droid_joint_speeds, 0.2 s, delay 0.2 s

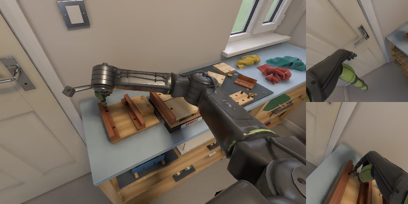R joints 79 23 -77 93 43 -82 66, 582 -43 96, 7 0 -100, 100 4 7, 0, tips 15 36 124, 16 58 125, 6 44 68, -10 41 61, -22 40 55. L joints 110 65 -72 101 83 -93 35, 479 331 317, 0 -1 -100, -100 0 0, 96, tips 15 12 123, 21 -106 124, 4 -106 125, -13 -107 122, -28 -104 102. Torso joints 337. Base. Camera 97 -36 510, 65 -33 -69, -45 -89 0

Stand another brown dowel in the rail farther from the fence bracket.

[0.00, 0.00, 0.00, 0.00, 0.00, 0.00, 0.00, 1.00, 0.000, 0.000, 0.000, 0.000, 0.000, 0.000, 0.000, 0.000, 0.000, 0.000, 0.000, 0.000, 0.000, 0.000, 0.000, 0.00, 0.00, 0.00, 0.00, 0.00, 0.00, 0.00, 0.00, 0.000, 0.000, 0.000, 0.000, 0.000, 0.000, 0.000, 0.000, 0.000, 0.000, 0.000, 0.000, 0.000, 0.000, 0.000, 0.000, 0.000, 0.000, 0.00]
